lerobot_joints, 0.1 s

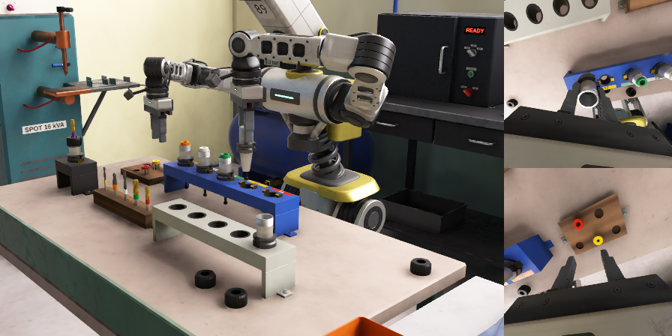R joints 125 92 -111 129 -82 101 -133, 296 -360 129, 0 1 -100, -15 -99 -1, 46. L joints 128 41 -102 113 -59 92 -134, 358 139 233, 0 0 -100, -39 -92 0, 31. Torso joints 346. Base. Camera 1236 1234 561, -61 -74 -28, -77 63 0
{"right_j1.pos": 124.5, "right_j2.pos": 91.8, "right_j3.pos": -110.9, "right_j4.pos": 128.9, "right_j5.pos": -81.9, "right_j6.pos": 100.9, "right_j7.pos": -133.2, "right_grip.pos": 42, "left_j1.pos": 128.0, "left_j2.pos": 40.9, "left_j3.pos": -102.1, "left_j4.pos": 112.8, "left_j5.pos": -58.9, "left_j6.pos": 91.8, "left_j7.pos": -133.6, "left_grip.pos": 28, "t1.pos": 345.9, "forward.pos": 0.0, "left.pos": 0.0, "turn_left.pos": 0.0}

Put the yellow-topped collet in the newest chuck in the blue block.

{"right_j1.pos": 120.1, "right_j2.pos": 95.4, "right_j3.pos": -113.4, "right_j4.pos": 127.4, "right_j5.pos": -87.9, "right_j6.pos": 97.1, "right_j7.pos": -139.3, "right_grip.pos": 42, "left_j1.pos": 127.3, "left_j2.pos": 37.7, "left_j3.pos": -99.0, "left_j4.pos": 115.7, "left_j5.pos": -57.6, "left_j6.pos": 90.6, "left_j7.pos": -135.8, "left_grip.pos": 19, "t1.pos": 346.2, "forward.pos": 0.0, "left.pos": 0.0, "turn_left.pos": 0.0}
